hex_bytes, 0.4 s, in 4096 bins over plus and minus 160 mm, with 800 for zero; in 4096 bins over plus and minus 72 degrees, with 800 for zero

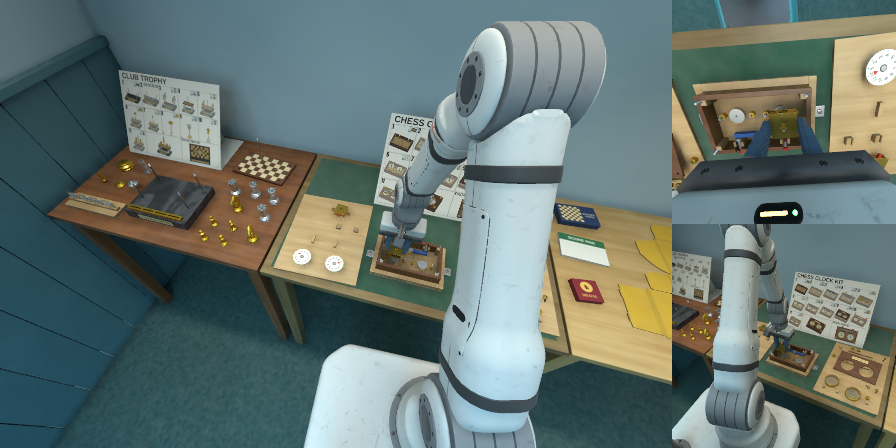R 170 685 449, 0 100 0, -97 0 26, 37. Base. Camera 764, 0 79 61, 100 0 0

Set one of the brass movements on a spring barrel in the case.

8107C98937FE80180FBC0800800800
